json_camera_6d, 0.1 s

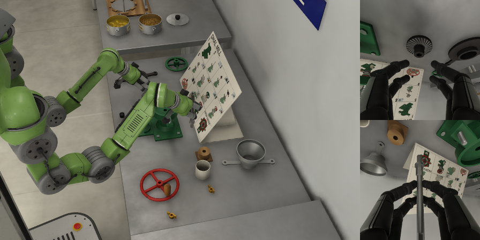R 55 -42 1561, 52 16 84, -67 -53 52, 5, tips 18 -11 146, 18 10 146, -18 5 145, -18 -5 145. L -156 -167 1846, 52 30 80, -54 -60 59, 44, tips 18 30 147, 18 -30 146, -18 -30 146, -18 30 146. Base. Camera 1290, 1 -70 -71
{"right": {"position": [0.055, -0.042, 1.561], "rotation": [-0.530, 0.831, 0.167, -0.671, -0.532, 0.517], "gripper": 0.005, "thumb": [0.018, -0.011, 0.146], "index": [0.018, 0.010, 0.146], "middle": [-0.018, 0.005, 0.145], "ring": [-0.018, -0.005, 0.145]}, "left": {"position": [-0.156, -0.167, 1.846], "rotation": [-0.660, 0.736, 0.151, -0.541, -0.604, 0.585], "gripper": 0.044, "thumb": [0.018, 0.030, 0.147], "index": [0.018, -0.030, 0.146], "middle": [-0.018, -0.030, 0.146], "ring": [-0.018, 0.030, 0.146]}, "base": [0.000, 0.000, 0.000]}

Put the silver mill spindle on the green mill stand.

{"right": {"position": [0.024, -0.090, 1.561], "rotation": [-0.531, 0.831, 0.165, -0.673, -0.532, 0.515], "gripper": 0.000, "thumb": [0.018, 0.018, 0.128], "index": [0.018, -0.029, 0.118], "middle": [-0.018, -0.031, 0.118], "ring": [-0.018, 0.031, 0.118]}, "left": {"position": [-0.155, -0.166, 1.845], "rotation": [-0.660, 0.736, 0.151, -0.539, -0.603, 0.588], "gripper": 0.044, "thumb": [0.018, 0.030, 0.147], "index": [0.018, -0.030, 0.146], "middle": [-0.018, -0.030, 0.146], "ring": [-0.018, 0.029, 0.147]}, "base": [0.000, 0.000, 0.000]}
